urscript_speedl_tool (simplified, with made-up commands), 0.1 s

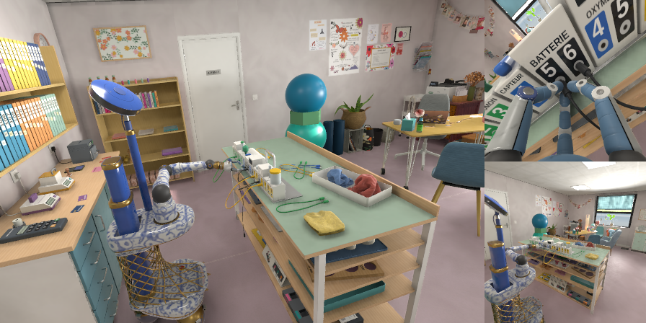R -59 760 1829, 97 24 9, -18 88 -43, 8, tips 0 -12 146, 11 6 146, -10 5 146. Base. Camera 1660, -3 36 93, 100 8 0

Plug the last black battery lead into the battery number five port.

speedl(in_tool([0.003, -0.006, -0.003, -0.28, -0.13, -0.04]), a=5)
rq_move(214)
set_thumb([0.000, 0.000, 0.000])
set_index([0.000, 0.000, 0.000])
set_middle([0.000, 0.000, 0.000])
set_base([0.000, 0.000, 0.00])
